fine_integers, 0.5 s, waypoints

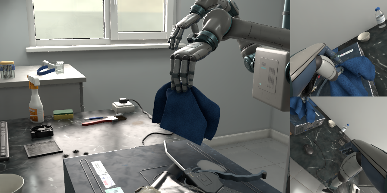R 493 0 376, 0 0 -100, 94 35 0, 93, tips 15 -10 122, 21 103 119, 4 105 123, -13 105 119, -28 101 98. L 636 414 301, 21 11 -97, -82 -52 -24, 2, tips 14 -38 120, 22 -56 121, 2 -54 125, -13 -49 120, -28 -50 106. Camera 855 1217 469, -15 -96 -23, -99 16 0
49297,-20,37564,-17967,-25770,-36,9310,1483,-971,12204,2128,10338,11907,394,10506,12291,-1256,10535,11947,-2838,10149,9843,63624,41364,30083,-25678,14198,-1946,202,1405,-3798,12014,2165,-5572,12134,238,-5428,12451,-1276,-4852,11991,-2770,-4973,10610

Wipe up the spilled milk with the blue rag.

49300,-8,37569,-17973,-25775,-24,9310,1481,-970,12205,2128,10337,11907,393,10506,12291,-1256,10535,11947,-2838,10148,9844,61120,49553,25350,-27234,11115,-1302,0,2182,-7696,9509,1865,-2772,10734,571,-3590,11468,-1263,-4790,11966,-2775,-4967,10612
